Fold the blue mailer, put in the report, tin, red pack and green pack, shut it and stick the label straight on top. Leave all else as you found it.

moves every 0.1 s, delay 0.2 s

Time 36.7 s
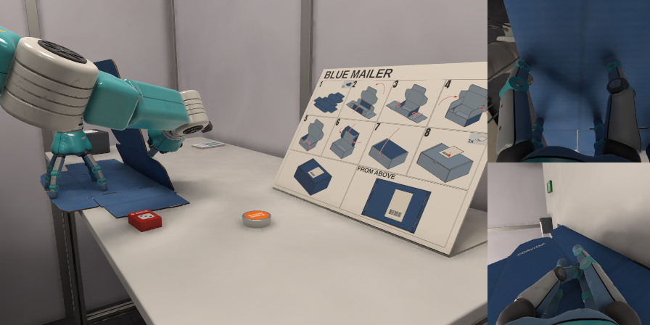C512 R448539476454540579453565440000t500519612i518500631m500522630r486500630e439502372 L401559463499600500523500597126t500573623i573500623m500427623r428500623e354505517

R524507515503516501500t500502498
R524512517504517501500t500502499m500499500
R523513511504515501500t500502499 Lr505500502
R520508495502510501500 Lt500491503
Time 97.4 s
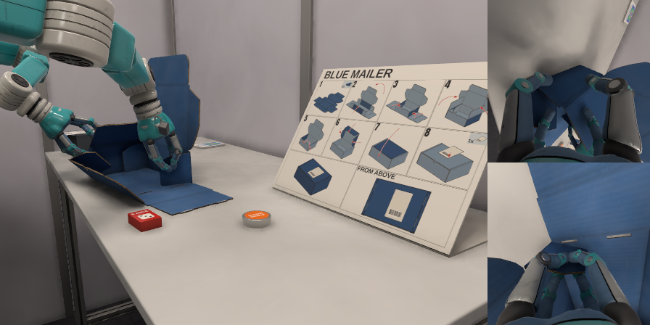C512 R455551468526596514408520533001t500493621i507500622m500507624r493500621e441482390 L399541496565566537488460591067t500540623i540500623m500459623r459500623e344481541

Lm500495501r498500501
Lm500496501
Lm500496500r498500501
L499501501499502501500
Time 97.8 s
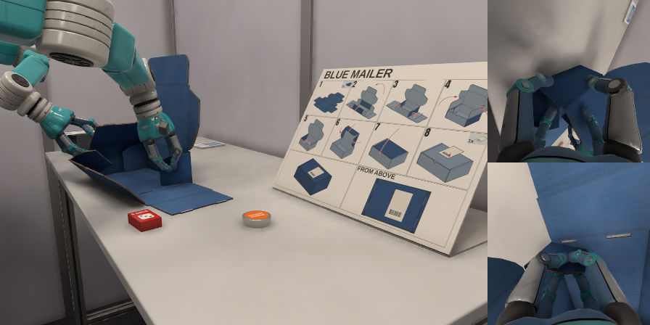C512 R455551468526596514408520533001t500493621i507500622m500507624r493500621e441482390 L399541496565566537488460591064t500540623i539500623m500462623r462500623e344481541

L497501504497505503500m500497500e484502510
L496501506496507505500r498500500e476504515
L496501507496508506500r499500500e475504514
L495501507495509507500e473500515
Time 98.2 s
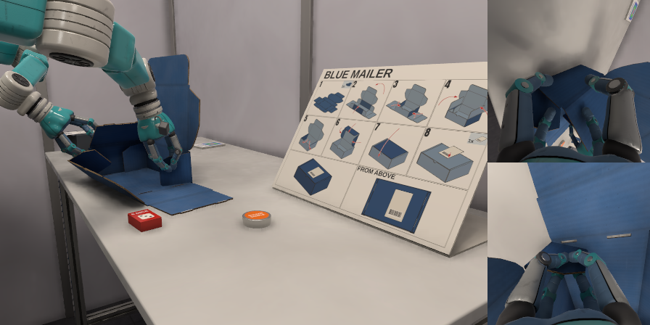C512 R455551468526596514408520533001t500493621i507500622m500507624r493500621e441482390 L398541497565569533494462592067t500540623i539500623m500459623r460500623e338481545

L494500509493512508500t500501500i502500500m500498500r499500500e468494517
L493501509493510509500t500505500i506500500m500493499r494500500e474490514
L491503507493505510500t500501500i502500500m500499500r499500500
L491505504493501511500t500508500i509500500m500493500r492500500
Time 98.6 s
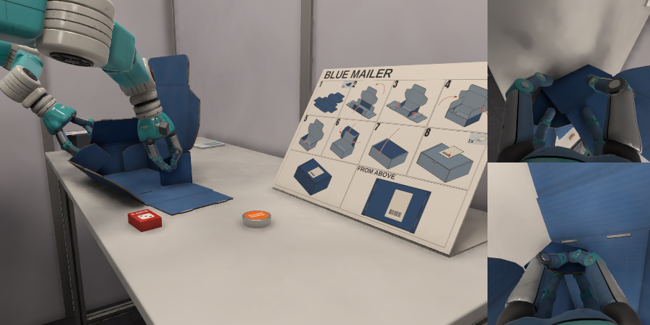C512 R455551468526596514408520533001t500493621i507500622m500507624r493500621e441482390 L396542499561577519509469595068t500540623i540500623m500459623r459500623e329481550

L491506502494499511500t500505500i504500500m500498500r497500500
L491506502495498511500t500509500i509500500m500493500r492500500
L490507502495497512500t500509500i507500500m500494500r494500500
L490509501495497511500i508500500m500492500r492500500
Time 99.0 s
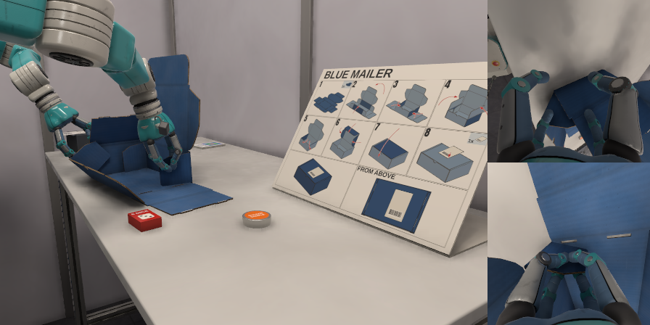C512 R455551468526596514408520533001t500493621i507500622m500507624r493500621e441482390 L392545501549587509516481597081t500547623i547500623m500453623r453500623e325477553

L490510499497498509500t500510500i509500500m500491500r491500500
L490511498498498507500t500505500m500492500e505500498
L490512499499498507500t500511500i513500500m500487500r487500500e505501498
L493509499499498506500t500512500i514500500m500486500r486500500e504503498
